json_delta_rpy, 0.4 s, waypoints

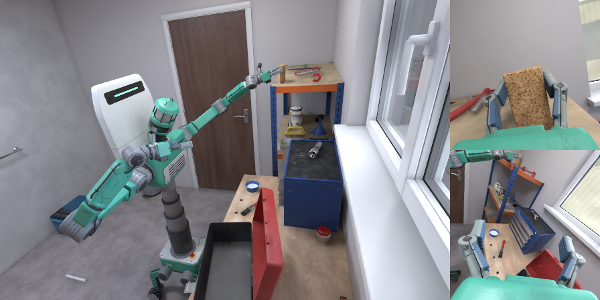R 367 -306 545, 56 82 -12, 82 -53 24, 116. L 698 498 703, 94 -1 34, 0 -100 -2, 60. Base. Camera 858 -1151 950, -31 85 -43, 95 29 -11

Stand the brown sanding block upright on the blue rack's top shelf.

{"right": {"position": {"x": 1.0, "y": 0.2, "z": 0.0}}, "left": {"position": {"x": 1.5, "y": 1.2, "z": -0.6}, "rotation": {"roll": -0.1, "pitch": 0.2, "yaw": 0.0}, "grip": 0.82}, "base": {"forward": 0.0, "left": -0.1, "turn_left": 0.0}}
